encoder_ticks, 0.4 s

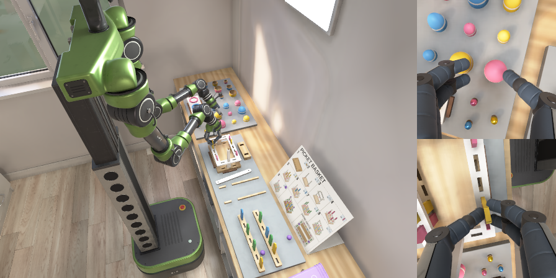R joints -50 12 81 151 77 54, 415 112 902, -13 -8 -99, -99 5 13, 1, tips 0 -9 145, 12 9 146, -12 9 146. L joints 27 0 92 40 -82 57, 530 367 904, 45 18 -88, 16 -98 -12, 43, tips 0 31 145, 12 -30 146, -12 -29 146. Torso joints 769. Base. Camera 178 -983 2070, 13 69 -71, 96 -26 -7
1476,2185,2969,3767,2924,2662,1,0,-9,145,12,9,146,-12,9,146,2358,2044,3097,2506,1120,2702,43,0,31,145,12,-30,146,-12,-29,146,769,0,0,2048

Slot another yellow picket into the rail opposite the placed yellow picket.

1475,2189,2913,3759,2877,2690,0,0,0,140,12,1,143,-12,1,143,2358,2044,3097,2506,1120,2702,44,0,31,145,12,-30,146,-12,-29,146,769,0,0,2048
